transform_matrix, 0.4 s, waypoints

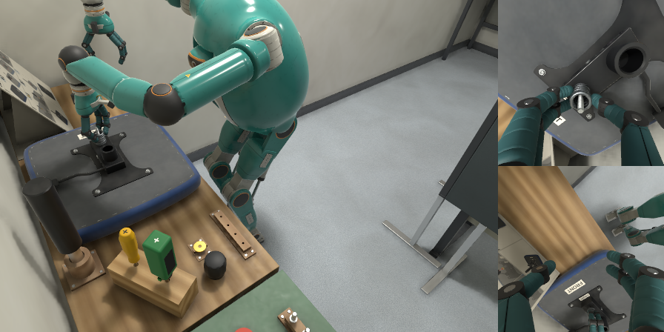R 418 -188 990, 0 0 -100, -89 46 0, 75, tips 0 -47 145, 12 46 147, -12 46 146. L 524 74 885, 1 -1 -100, 61 79 0, 24, tips 0 22 145, 12 -19 146, -12 -19 147. Base. Camera 535 989 1523, -37 -63 -68, -88 48 4
right matrix: -0.461 -0.888 -0.004 0.418 -0.888 0.461 -0.002 -0.188 0.004 0.003 -1.000 0.990; gripper: 0.075; thumb: 0.000 -0.047 0.145; index: 0.012 0.046 0.147; middle: -0.012 0.046 0.146
left matrix: -0.794 0.607 0.007 0.524 0.607 0.794 -0.008 0.074 -0.011 -0.001 -1.000 0.885; gripper: 0.024; thumb: 0.000 0.022 0.145; index: 0.012 -0.019 0.146; middle: -0.012 -0.019 0.147
base: 0.000 0.000 0.000

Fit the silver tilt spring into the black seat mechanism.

right matrix: -0.461 -0.888 -0.004 0.417 -0.888 0.461 -0.002 -0.188 0.004 0.003 -1.000 0.990; thumb: 0.000 -0.047 0.146
left matrix: -0.793 0.609 0.008 0.524 0.609 0.793 -0.008 0.074 -0.011 -0.001 -1.000 0.889; gripper: 0.038; thumb: 0.000 0.032 0.145; index: 0.012 -0.029 0.146; middle: -0.012 -0.030 0.147
